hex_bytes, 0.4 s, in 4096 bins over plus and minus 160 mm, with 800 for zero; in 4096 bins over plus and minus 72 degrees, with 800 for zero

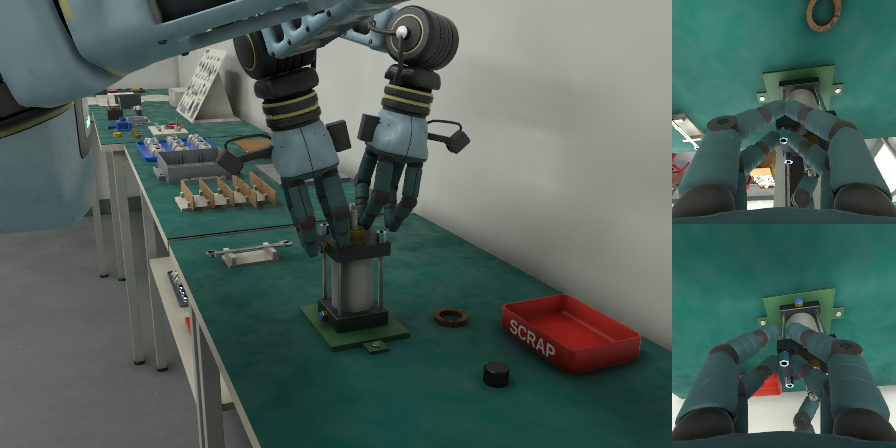R -15 231 706, 22 97 5, -23 0 97, 4, tips 18 -10 131, 19 10 131, -19 12 132, -19 -11 131. L 52 232 782, -22 97 -5, 23 0 -97, 0, tips 19 6 128, 19 -5 128, -19 -11 130, -19 10 130. Base. Camera 359, 0 29 96, 100 1 0

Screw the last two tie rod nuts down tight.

7F77E07F77DB80374CDB18007B67FF80084E7FF8008637F280078F8078027EC7FF7DD7FB744E4F7FA8DE8438006EF8678006F5870800907869800800800
